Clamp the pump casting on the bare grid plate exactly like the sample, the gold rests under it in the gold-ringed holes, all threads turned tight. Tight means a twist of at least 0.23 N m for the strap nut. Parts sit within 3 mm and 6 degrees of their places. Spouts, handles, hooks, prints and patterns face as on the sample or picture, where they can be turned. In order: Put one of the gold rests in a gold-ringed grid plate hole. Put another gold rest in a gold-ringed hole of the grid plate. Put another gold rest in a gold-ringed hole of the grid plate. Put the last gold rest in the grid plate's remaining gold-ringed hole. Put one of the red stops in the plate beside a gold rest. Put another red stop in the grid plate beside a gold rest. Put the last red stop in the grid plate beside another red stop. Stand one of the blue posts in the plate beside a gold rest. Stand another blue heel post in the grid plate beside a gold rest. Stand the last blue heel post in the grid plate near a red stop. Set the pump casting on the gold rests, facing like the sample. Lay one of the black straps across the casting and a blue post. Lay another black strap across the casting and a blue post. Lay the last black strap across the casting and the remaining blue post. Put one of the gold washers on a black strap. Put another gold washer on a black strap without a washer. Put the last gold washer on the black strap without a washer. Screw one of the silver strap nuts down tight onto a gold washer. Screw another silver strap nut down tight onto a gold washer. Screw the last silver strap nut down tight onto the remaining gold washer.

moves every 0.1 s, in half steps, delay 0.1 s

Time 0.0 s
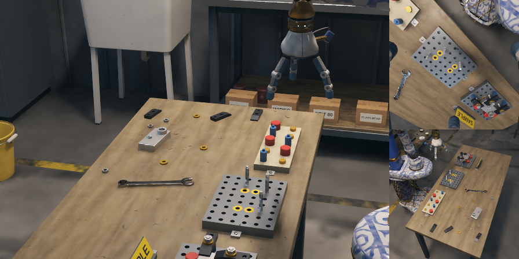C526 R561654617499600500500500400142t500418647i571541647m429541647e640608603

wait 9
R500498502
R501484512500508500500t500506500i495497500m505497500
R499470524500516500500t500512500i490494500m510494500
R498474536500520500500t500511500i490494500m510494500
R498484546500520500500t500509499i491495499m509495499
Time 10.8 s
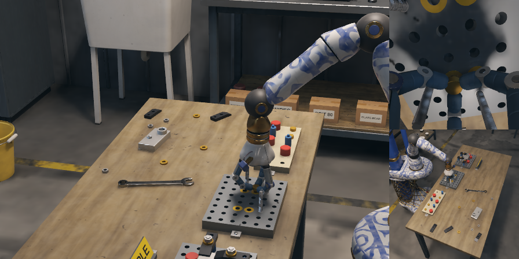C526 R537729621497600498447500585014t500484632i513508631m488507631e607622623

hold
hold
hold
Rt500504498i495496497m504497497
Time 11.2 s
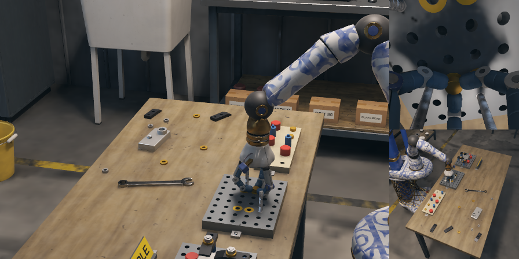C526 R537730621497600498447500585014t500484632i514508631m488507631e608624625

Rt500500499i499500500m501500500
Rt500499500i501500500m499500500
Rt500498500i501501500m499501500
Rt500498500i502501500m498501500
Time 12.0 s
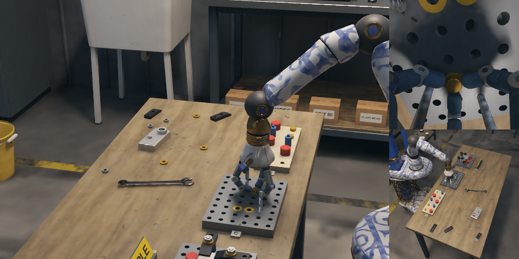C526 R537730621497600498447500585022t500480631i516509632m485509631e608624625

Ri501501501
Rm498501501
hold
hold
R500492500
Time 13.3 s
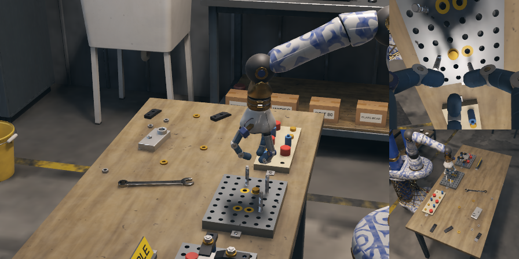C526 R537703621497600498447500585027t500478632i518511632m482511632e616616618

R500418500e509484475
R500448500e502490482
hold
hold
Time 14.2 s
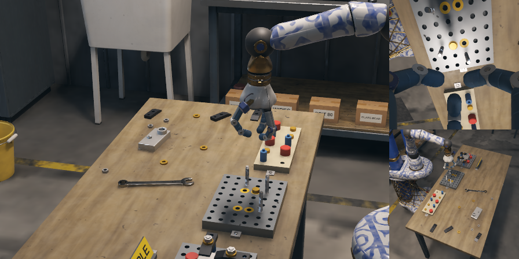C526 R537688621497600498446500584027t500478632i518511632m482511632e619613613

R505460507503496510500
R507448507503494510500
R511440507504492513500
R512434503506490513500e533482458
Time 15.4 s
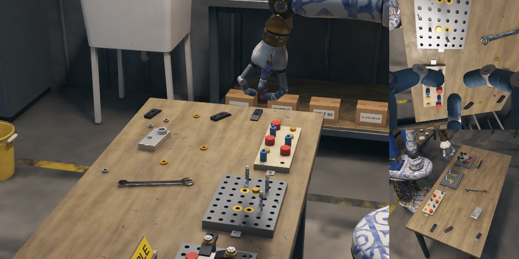C526 R538660619481597513424477561027t500478632i518511632m482511632e626605582

R472540501502480486500e436514466
R473552507500482484500e432518482
R476562511496482485500e434520494
R480562516492484487500e439520505
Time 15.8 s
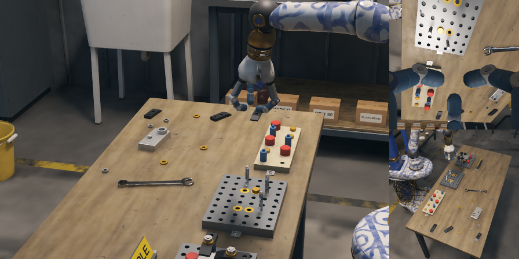C526 R532670619490599512414485548027t500478632i518511632m482511632e612608574

R484562518489486489500e444520513
R486558518489488491500e453518518
R490550515491490493500e463516520
R495540511493494495500e474514517
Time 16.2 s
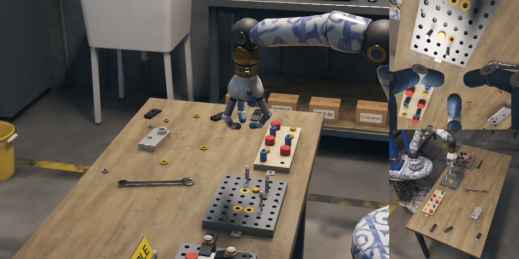C526 R529684623498600504408497540027t500478632i518511632m482511632e599612576

R497528510494496497500
R499514506496498500500
R500504502
hold
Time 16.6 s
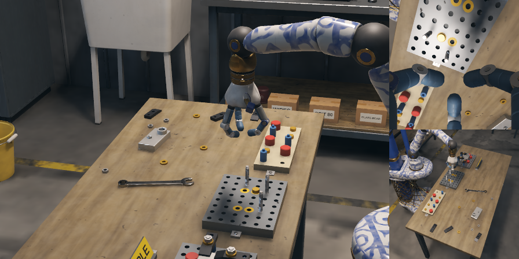C526 R528689624500600500407500537027t500478632i518511632m482511632e595615579

R500500500
hold
R502496502t500499500i501501500m499500500
R508482513500502500500
R516470530
R531474558500504500500
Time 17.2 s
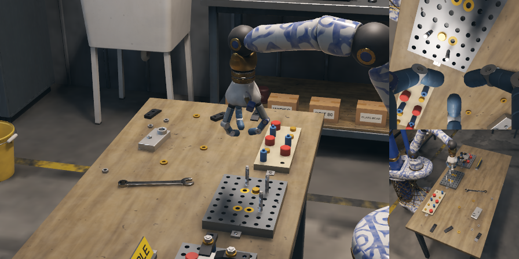C526 R529688625500600500407500538028t500478632i519511632m481511632e595615579

R544484586500508500500
R552492599500508500500
R554498603500508498500
R556498606500510498500
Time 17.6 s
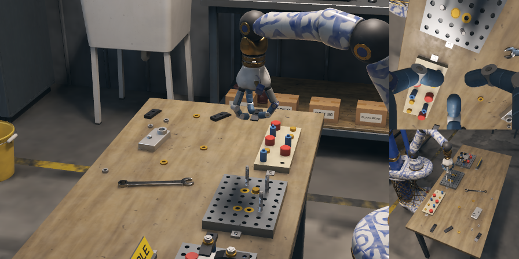C526 R537684642500600500409500542028t500478632i519511632m481511632e596615586

R556500604500510500500
R556500604502510500500
R554500603502510500500
R552506603502510500500
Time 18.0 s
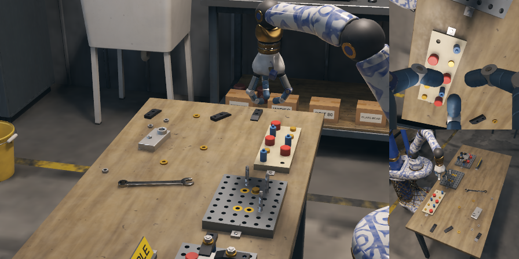C526 R550683666500600500413500549028t500478632i519511632m481511632e593618597

R554512605502510500500
R554520601500510500500
R552530599502510500500e493546576
R549546595502510500500
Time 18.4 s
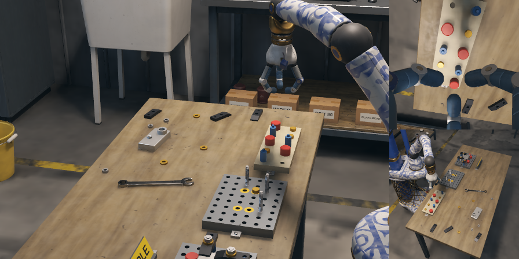C526 R561686689500600499416500555028t500478632i519511632m481511632e591626614

R546560588502510500500
R539576575502510500500
R531590560502508500500
R521602543502508500500
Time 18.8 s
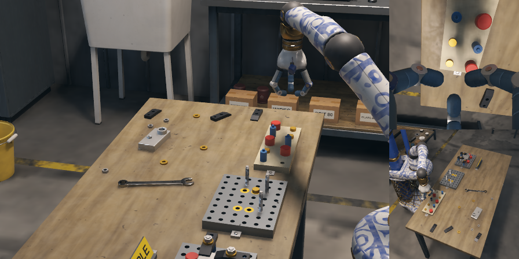C526 R572699708500600499421501561028t500478632i519511632m481511632e592637630

R515604528502508500500
R506586515502506500500
R501562504
R500532500
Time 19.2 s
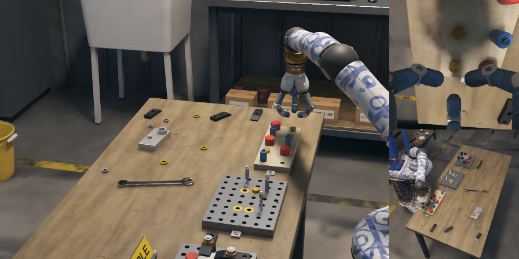C526 R575720715500600499424500565028t500478632i519511632m481511632e591646637

hold
hold
hold
hold
R500508502500502500500
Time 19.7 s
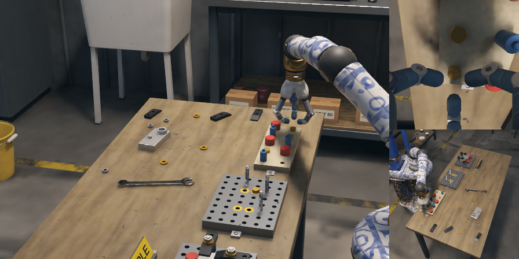C526 R575724715500600500425500566028t500478632i519511632m481511632e590647637

R500516504
R500526502
R500534500e488514501
R500530500
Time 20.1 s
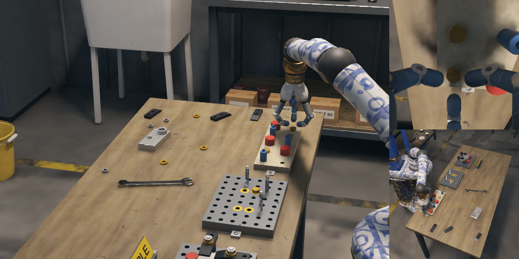C526 R575728716500600500425500566028t500478632i519511632m481511632e590649638

R500520500
hold
R500502500
Rt500503500i498499500m502499500
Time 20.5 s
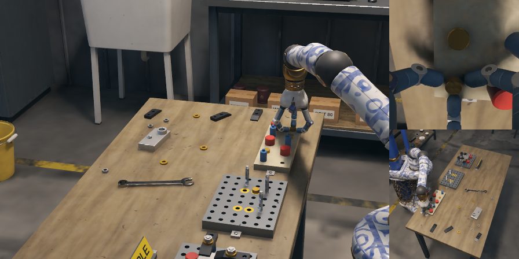C526 R575732716500600500425500566028t500478632i519511632m481511632e588651638

Rt500505500i497498500m504498500
hold
Rt500504501i497498501m504498501
Rt500503501i497498501m504498501
Rt500501501i497498501
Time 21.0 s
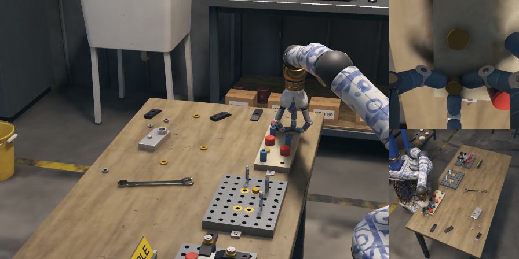C526 R575733716500600500425500566020t500483632i516510632m485509632e588651638

Rt500498500i496497500m500499500
Rt500502498i497498497m504498497
Rt500506496i493496495m508496495
Rt500509495i491495493m511494493
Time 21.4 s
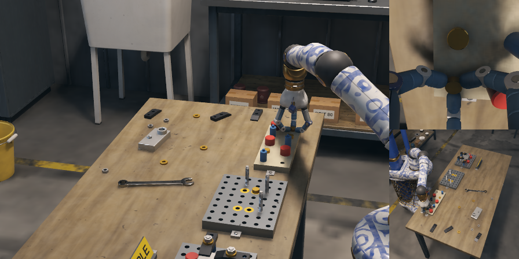C526 R575732716500600500425500566017t500482633i514508633m486508633e588651638

hold
hold
R500490500
R500480500
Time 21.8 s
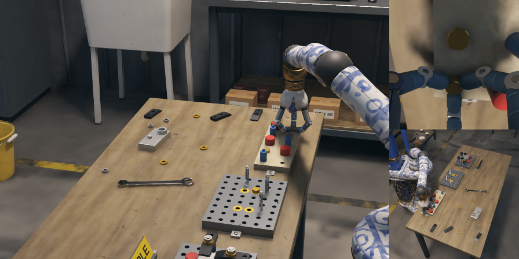C526 R575733716500600500425500566015t500484632i513508632m487507632e588651638

R500468500
R500458498
R499438494500502498500
R494420485
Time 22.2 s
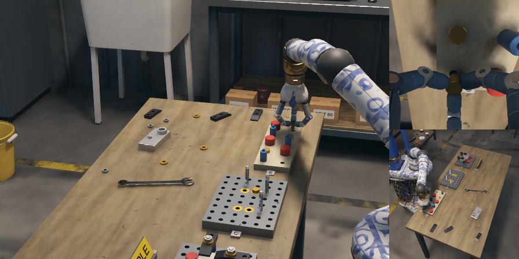C526 R575726716500600500425500566015t500484632i513508632m487507632e589648637

R483418460500504500500
R472428430500506500500
R463450407500508500500
R459474394500508500500e483444407
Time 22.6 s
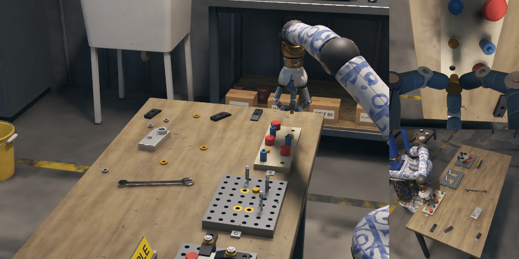C526 R572709707500600501427500569015t500484632i513508632m487507632e589637628

R455490388498508500500e487452406
R456498386498508500500e495456411
R456502386498508500500
R456502386498508500500
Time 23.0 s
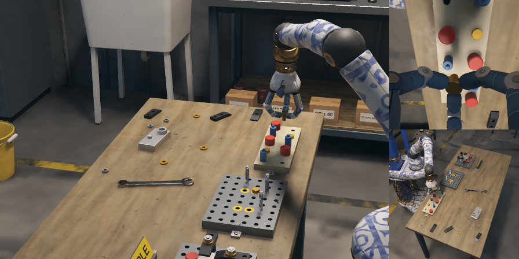C526 R562706683500600501432499573015t500484632i513508632m487507632e587626607

R456500386498508498500
R456500386498508498500
R455500388498508500500
R455500388500508500500
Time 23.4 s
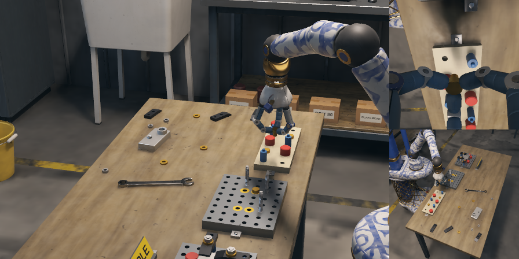C526 R553706658500600501436500577015t500484632i513508632m487507632e590618590

R455500388500508500500e517488440
R455500388498508500500
R455500390498508500500
R455500390498508500500
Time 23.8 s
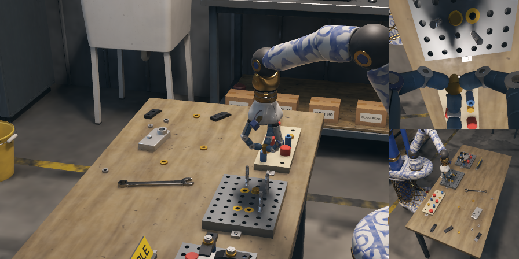C526 R543706633500600501441499581015t500484632i513508632m487507632e595615577

R457502388498508500500m509493493
R459506392500506500500
R466520413500504500500
R475536439498504502500
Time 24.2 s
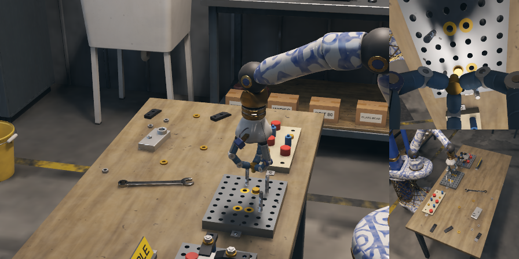C526 R533707608501600501446499584015t500484632i513508632m487507632e597614567

R486552468e476516479
R497564490
R500566500
R500556502500500500500
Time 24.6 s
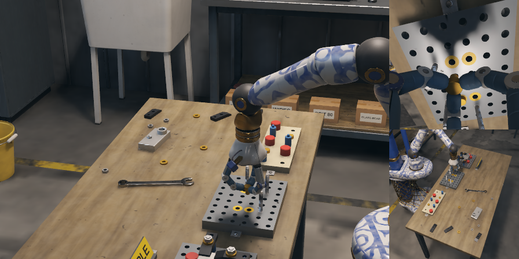C526 R530718599500600500447500585015t500484632i513508632m487507632e592618562

R502532502
hold
hold
hold
